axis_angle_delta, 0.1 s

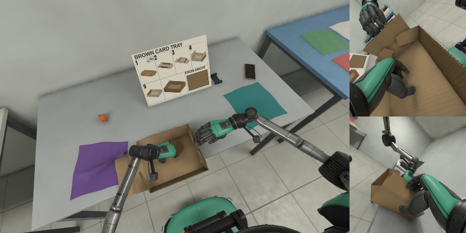R 423 -91 906, 1 58 -82, 2 82 58, 56, tips 15 11 124, 21 82 125, 4 82 125, -12 83 121, -28 84 110. L 436 83 817, 0 0 -100, -6 100 0, 27, tips 16 -18 124, 15 -75 125, 6 -44 73, -10 -40 64, -21 -39 58. Base. Camera 201 111 1601, 49 -15 -86, -34 -94 -4

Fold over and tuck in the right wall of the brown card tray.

right position: 0.2 0.7 -0.3; rotation: -0.76 0.65 -0.08 0.1; gripper: 5.6; thumb: 0.0 0.0 0.0; index: 0.0 0.1 0.0; middle: 0.0 0.0 0.0; ring: 0.0 0.0 0.0; little: 0.0 0.0 0.0
left position: -0.2 0.2 -1.3; rotation: -0.55 0.81 -0.21 0.5; gripper: 2.7; thumb: 0.0 0.0 0.1; index: 0.0 -0.1 0.0; middle: 0.0 0.0 0.0; ring: 0.0 0.0 0.0; little: 0.0 -0.1 -0.1
base: 0.0 0.0 0.0
